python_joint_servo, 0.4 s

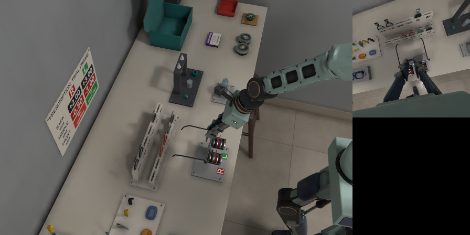R joints -28 16 -42 131 51 17 129, 494 -71 209, 43 -4 -90, -9 -100 0, 17. Torso joints 401. Camera 489 653 1247, 10 -59 -80, -98 -18 0
arm.servo_j([-0.495, 0.281, -0.735, 2.283, 0.883, 0.293, 2.246])
arm.gripper.move(0.017)
torso.move(0.401)

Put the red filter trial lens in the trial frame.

arm.servo_j([-0.486, 0.203, -0.602, 2.456, 1.000, 0.138, 2.184])
arm.gripper.move(0.012)
